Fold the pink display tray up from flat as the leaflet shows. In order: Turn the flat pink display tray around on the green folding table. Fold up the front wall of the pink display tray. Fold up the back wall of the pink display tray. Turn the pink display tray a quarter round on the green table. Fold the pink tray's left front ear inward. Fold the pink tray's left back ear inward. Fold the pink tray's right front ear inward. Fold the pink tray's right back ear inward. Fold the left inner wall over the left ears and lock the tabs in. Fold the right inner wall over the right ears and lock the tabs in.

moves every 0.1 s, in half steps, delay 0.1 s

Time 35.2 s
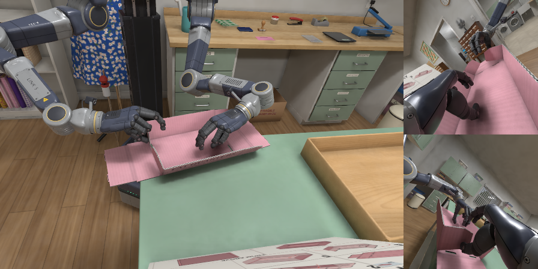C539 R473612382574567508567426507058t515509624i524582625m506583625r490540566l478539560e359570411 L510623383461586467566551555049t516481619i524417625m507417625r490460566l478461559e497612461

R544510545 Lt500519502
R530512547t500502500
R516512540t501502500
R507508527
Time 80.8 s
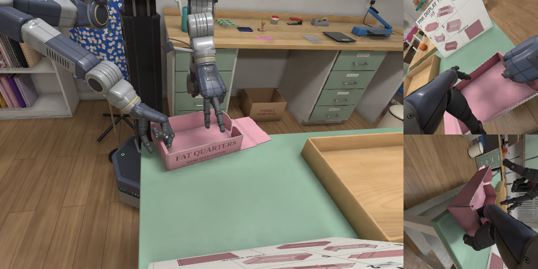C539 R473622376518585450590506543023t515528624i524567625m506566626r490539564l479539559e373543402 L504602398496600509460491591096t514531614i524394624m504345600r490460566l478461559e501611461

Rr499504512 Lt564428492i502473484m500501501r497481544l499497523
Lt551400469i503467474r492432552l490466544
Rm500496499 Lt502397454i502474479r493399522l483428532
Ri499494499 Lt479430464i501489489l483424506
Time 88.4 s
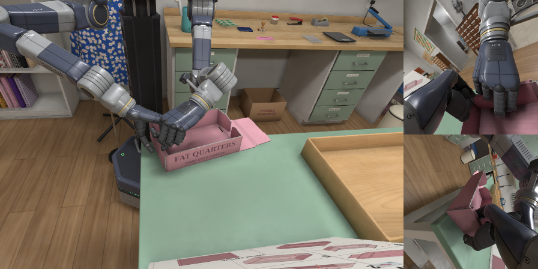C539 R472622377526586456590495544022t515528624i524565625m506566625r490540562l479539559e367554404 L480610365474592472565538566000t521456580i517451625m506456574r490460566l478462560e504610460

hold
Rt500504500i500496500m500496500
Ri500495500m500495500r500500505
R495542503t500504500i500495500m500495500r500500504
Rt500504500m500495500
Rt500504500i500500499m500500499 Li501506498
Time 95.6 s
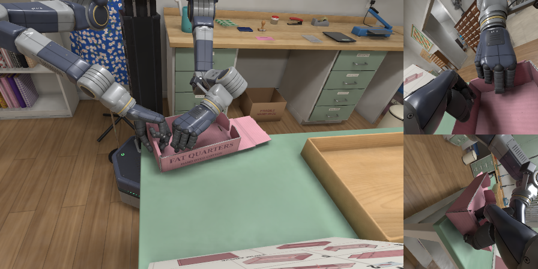C539 R471622378524588459589497545016t515530625i523562626m506561625r490542562l478540559e367552404 L488614367475593475566536567000t521457580i518456623m506456574r490460566l478462560e507611462

Rr500499506 L503500493
Rt500504499r500499506
R499508498t500503499r500499507
hold
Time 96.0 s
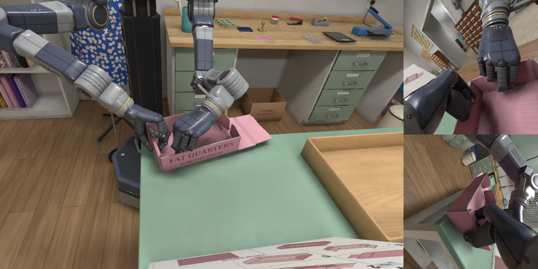C539 R471622378525588460589495545014t515532625i523562626m506561625r490541565l479539560e365554405 L489614365475593474566536567000t521457580i518456623m506456574r490460566l478462560e507610461

Rr500498506
Rr500499506
hold
Rt499502499
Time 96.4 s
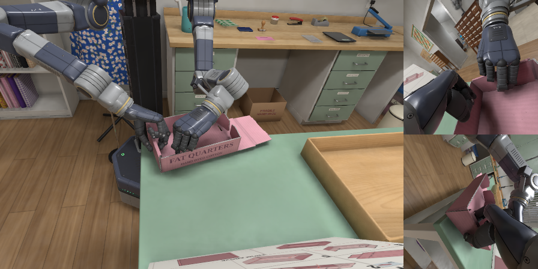C539 R471622378525588460589495545014t515533625i523562626m506561625r490539567l479539560e365554405 L489614366475593474566536567000t521457580i518456623m506456574r490460566l478462560e507610461

Rr500500504
hold
Rt500501499r501500503 L501498502
R499508498r501500502 L503480508500502500500
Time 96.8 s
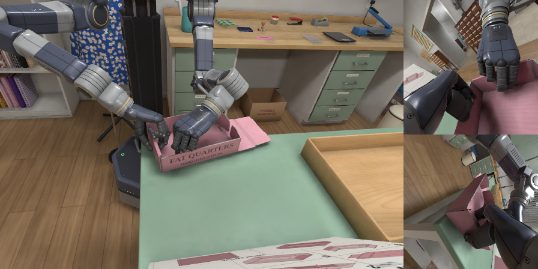C539 R471622378525588460589495545014t515533624i523562626m506561625r490540567l479539560e365554405 L489614366475593474566536567000t521457580i518456623m506456574r490460566l478462560e507610461

R500504500505502504500 L508456519501500502500
R500500500 L520446535503480498500
R500498500 L534448552508454494500e488524525
Rr499499501 L529466560511442495500
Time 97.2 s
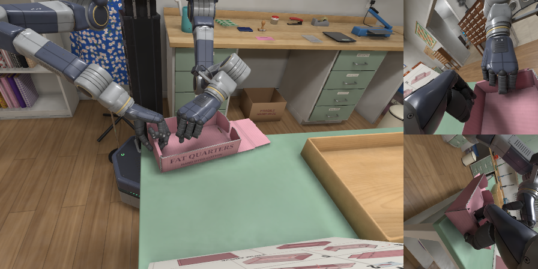C539 R471621377523589461589496545014t515533624i523562626m506561625r491540568l479539560e366553404 L493604372481595474554533577000t521457580i518456623m506456574r490460566l478462560e507612463

R501498502t500499501 L521488558515440497500
L516504555518440497500
Rr500500499 L515510553518438497500
Rr500501498 L515510553516438499500
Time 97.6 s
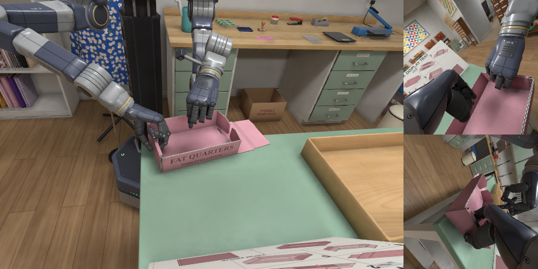C539 R471621377523589461589496544015t515532624i523562626m506561625r490539568l479539560e366553404 L498604384494598479514522597000t521457580i518456623m506456574r490460566l478462560e503618470

Rr500501498 L513510554517440500500
L515512553519440499500
L515512550518440497500
L510508539513454498500
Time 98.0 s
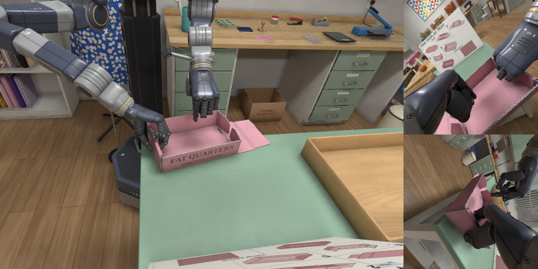C539 R471621377523589461589496544015t515532625i523562626m506561625r490540567l479539559e366553404 L501606396501599490470510595000t521457580i518456623m506456574r490460566l478462560e499620472

L504504524509472499500
L502502510
hold
L502500503502500499500
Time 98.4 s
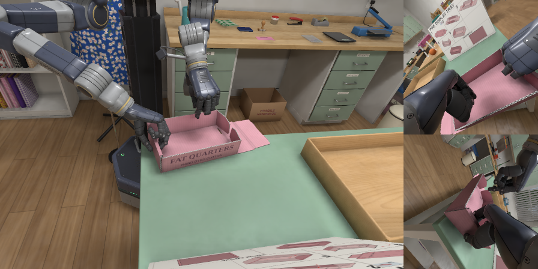C539 R471621377523589461589496544015t515532625i523562626m506561625r490540567l479539559e366553404 L502607399502600494458507591000t521457580i518456623m506456574r490460566l478462560e498619472

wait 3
R499498503
hold
hold
Li499495502
Lt500499505i498489504m500500503
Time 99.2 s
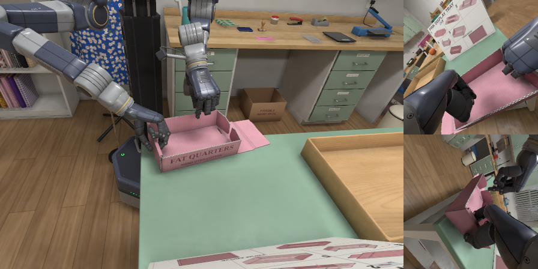C539 R471621377523589461589496544015t515532625i523562626m506561625r490540567l479539559e366553404 L502607399503600494458506591000t521457580i518456623m506456574r490460566l478462560e498619471

Lt499503522i499476505m500497518
Lt496524540i501461504m499480540
Lt495547538i503450499m499456546l501500500
Lt496550522i505463497m500446533
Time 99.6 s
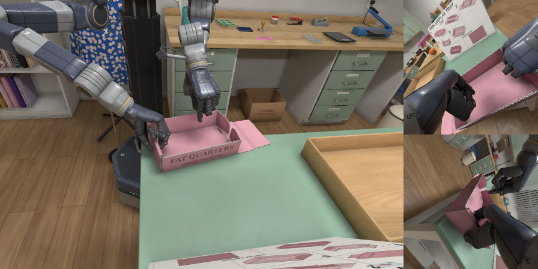C539 R471621377523589461589496544015t515532625i523562626m506561625r490540567l479539559e366553404 L502607399503600494458506591013t519466611i517427629m505448604r490460566l478462560e498619471

Li506476495m502458513
Lt499516498m502475501
hold
Lt500503499
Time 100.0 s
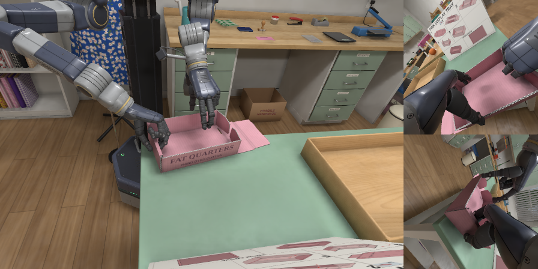C539 R471621377523589461589496544015t515532625i523562626m506561625r490540567l479539559e366553404 L502607399503600494458506591096t515510624i524395624m506396626r490460566l478462560e498619472

Lt499510496m498485497l500499500
Lt498517492m498481494
Lt498518491m498481493
Lm499481491
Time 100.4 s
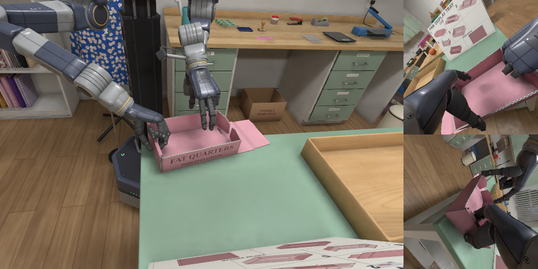C539 R471621377523589461589496544015t515532625i523562626m506561625r490540567l479539559e366553404 L502607399503600494458506591096t514523619i524394624m505379622r490460566l478461560e498619472

Lm500483490
Lm500486492
Lm500490494
Lm500493496
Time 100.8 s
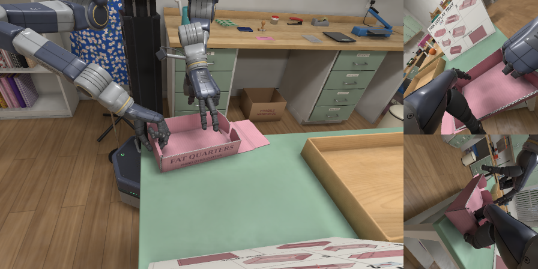C539 R471621377523589461589496544015t515532625i523562626m506561625r490540567l479539559e366553404 L502607399503600494458506591096t513531614i524394624m504359611r490460566l478461560e498619472

Lm500494496
Lm500494495
Lm500494495
Lm500495496
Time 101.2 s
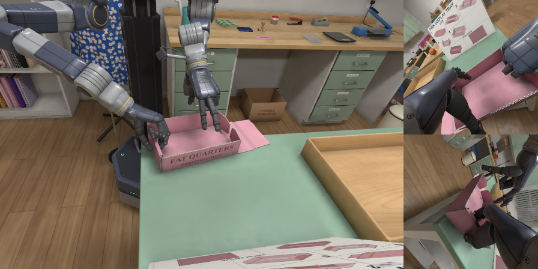C539 R471621377523589461589496544015t515532625i523562626m506561625r490540567l479539559e366553404 L502607399503600494458506591096t513531614i524394624m504351605r490460566l478461560e498619472

Lm500497497
L503510501497500499500
L505528497493502497500
L507536493
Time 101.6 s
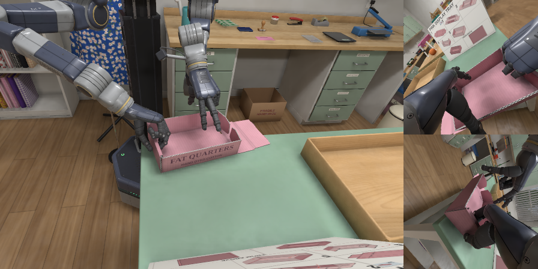C539 R471621377523589461589496544015t515532625i523562626m506561625r490540567l479539559e366553404 L502609399503600493458508591096t513531614i524394624m504347602r490460566l478461560e498621474

R502498503 L508530490501502502500
L506520488508500504500
L505512487512500506500
L505508489515500507500
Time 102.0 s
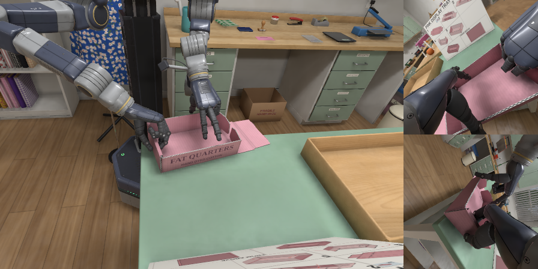C539 R471621377523589461589496544015t515532625i523562626m506561625r490540567l479539559e366553404 L504615396502600496459505591096t513531614i524394624m504347602r490460566l478461560e498621474

L505508497517500507500
L504506502515500507500
L501504504508500504500m500501501
L499502506m500503504
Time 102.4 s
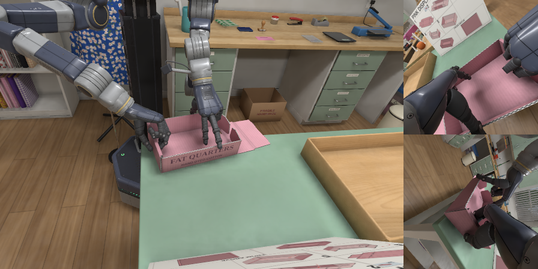C539 R471621377523589461589496544015t515532625i523562626m506561625r490540567l479539559e366553404 L504616395497600506459493591096t513531614i524394624m505345599r490460566l478461560e499618470

Lm500506507
Lm499506507
Lm499506508
Lt500498501
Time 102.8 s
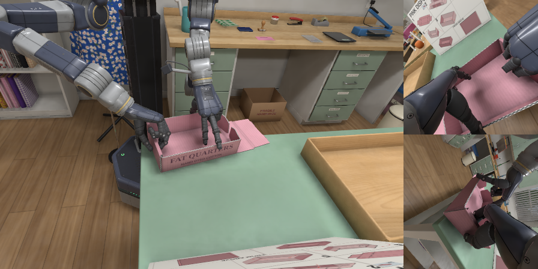C539 R471621377523589461589496544015t515532625i523562626m506561625r490540567l479539559e366553404 L504616395497600507459493591096t513531613i524394624m504346601r490460566l478461560e499618470

Lt501495503m500508510
hold
L501504504m501504504
Lm501500499
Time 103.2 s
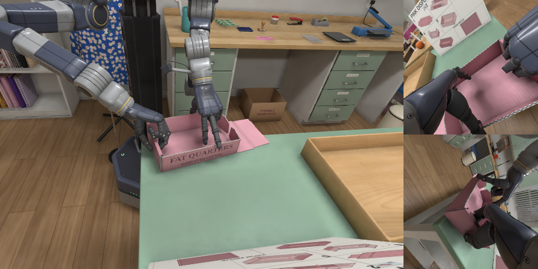C539 R471621378523589461589496544015t515532625i523562626m506561625r490540567l479539559e366553404 L504616395497600506459493591096t514530614i524394624m504347603r490460566l478461560e499618470

Lt500497502m502497495
Lm501498497
Lm500502503
Lm499505506
